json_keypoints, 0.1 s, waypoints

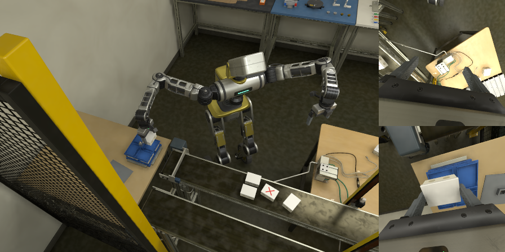R 88 -616 121, 0 0 -100, 72 -70 0, 79. L 450 279 257, 0 0 -100, 0 100 0, 110. Base. Camera 1084 -603 1456, -58 15 -80, 34 94 -8
{"right": {"points": [88.7, -616.2, 240.6, 53.0, -581.6, 120.7, 123.8, -650.7, 120.5]}, "left": {"points": [449.2, 279.3, 376.5, 449.5, 344.3, 256.6, 449.6, 214.3, 256.5]}, "base": [0.0, 0.0, 0.000]}

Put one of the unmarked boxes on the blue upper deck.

{"right": {"points": [87.9, -615.6, 192.7, 55.1, -585.2, 72.5, 121.4, -646.4, 72.8]}, "left": {"points": [449.5, 278.2, 376.4, 449.8, 343.3, 256.4, 449.8, 213.3, 256.4]}, "base": [-0.4, 0.1, -0.001]}
